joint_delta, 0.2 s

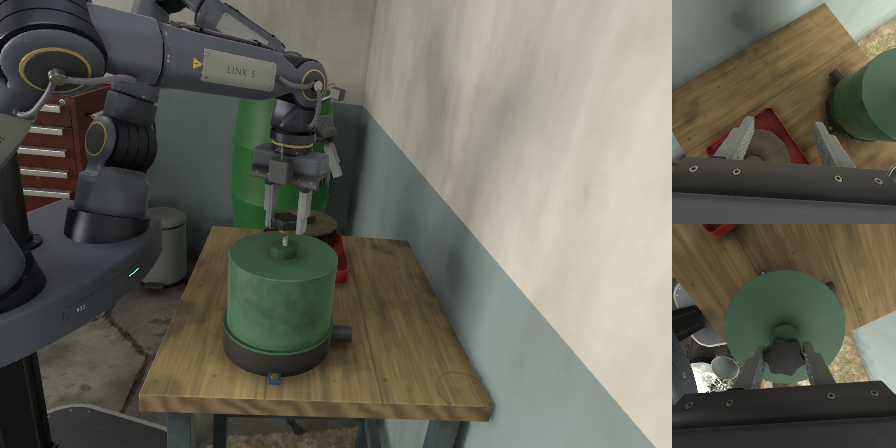R joints -15 49 36 73 -41 84 -29, 487 36 235, 0 0 -100, 99 -10 0, 44. L joints -20 8 -31 106 2 38 -37, 489 280 253, 47 -18 -87, -36 -93 0, 70. Torso joints 511. Base. Camera 691 -620 526, -17 91 -38, 97 23 12

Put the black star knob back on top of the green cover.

R503504497507497490501490 B500500500
